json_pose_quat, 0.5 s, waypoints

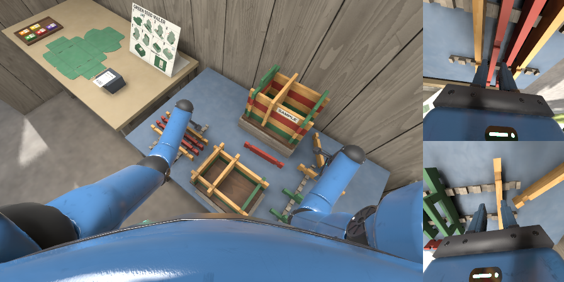R 366 -489 87, 0 1 -100, 82 -57 0, 33. L 625 166 82, 19 24 -95, -77 63 0, 28. Base. Head 0 62. Camera 95 0 927, 47 0 -88, 0 -100 0
{"right": {"position": [0.366, -0.489, 0.087], "rotation": [0.003, -0.885, -0.466, -0.002], "gripper": 0.033}, "left": {"position": [0.625, 0.166, 0.082], "rotation": [0.141, -0.422, 0.893, 0.068], "gripper": 0.028}, "base": [0.000, 0.000, 0.000], "head": [0.001, 1.082]}

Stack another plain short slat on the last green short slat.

{"right": {"position": [0.364, -0.517, 0.077], "rotation": [-0.001, -0.903, -0.429, 0.000]}, "left": {"position": [0.624, 0.166, 0.082], "rotation": [0.141, -0.421, 0.893, 0.068]}, "base": [0.000, 0.000, 0.001]}
